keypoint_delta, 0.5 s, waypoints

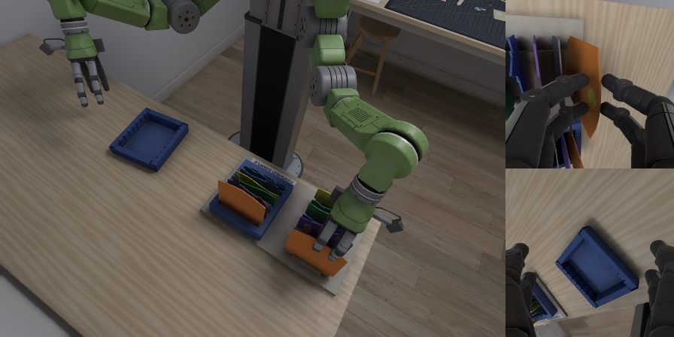R -391 595 636, 12 89 -45, -27 46 84, 126, tips 19 -74 147, 18 74 147, -18 74 147, -18 -74 147. L 197 611 231, -24 92 -30, -47 -38 -79, 12, tips 18 20 146, 18 -8 147, -18 -8 147, -18 20 147. Base. Camera 1574, 5 82 56, 100 -6 0

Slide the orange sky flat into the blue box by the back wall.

R500500500t500500500i500500500m500500500r500500500 L501504502505503507496496492t500497500i500507497m500507497r500497499 B500500500
